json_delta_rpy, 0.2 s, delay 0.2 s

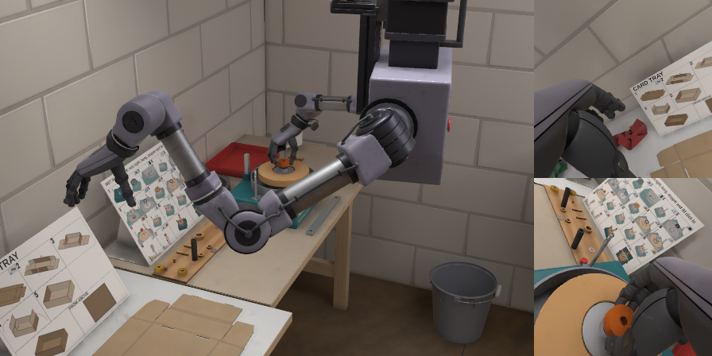R 438 -606 174, -1 0 -100, 90 43 -1, 34, tips 15 22 124, 23 71 125, 5 72 125, -11 40 60, -27 38 55. L 592 425 527, 0 0 -100, -100 0 0, 96, tips 15 12 123, 26 -105 124, 5 -106 125, -16 -106 122, -40 -102 103. Base. Camera -54 1637 1202, 22 -88 -43, -97 -23 -1

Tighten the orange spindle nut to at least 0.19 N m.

{"right": {"position": {"x": 1.1, "y": -0.6, "z": 0.0}, "rotation": {"roll": -0.2, "pitch": -0.2, "yaw": -17.1}, "grip": 0.20, "thumb": {"thumb_x": 0.8, "thumb_y": -2.3, "thumb_z": 1.0}, "index": {"index_x": 1.0, "index_y": 1.8, "index_z": 0.9}, "middle": {"middle_x": 0.0, "middle_y": 1.9, "middle_z": 0.0}, "little": {"little_x": -0.1, "little_y": 0.2, "little_z": -1.3}}}
